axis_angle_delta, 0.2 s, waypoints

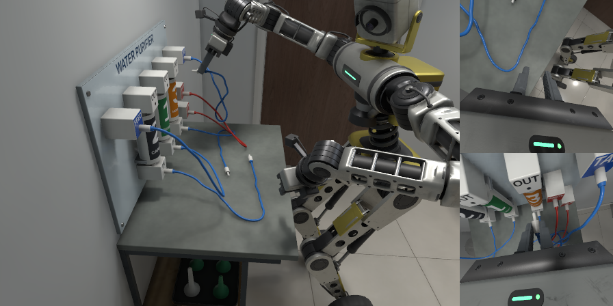R 547 -106 299, 51 -9 -86, -16 -99 1, 13. L 337 254 96, 11 -55 -83, -98 -20 0, 30. Base. Camera 556 849 616, -9 -83 -55, -100 10 1

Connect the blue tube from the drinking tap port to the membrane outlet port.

right position: 2.4 -0.4 -0.1; gripper: 0.0
left position: 0.0 0.0 0.0
base: 0.0 0.0 0.0
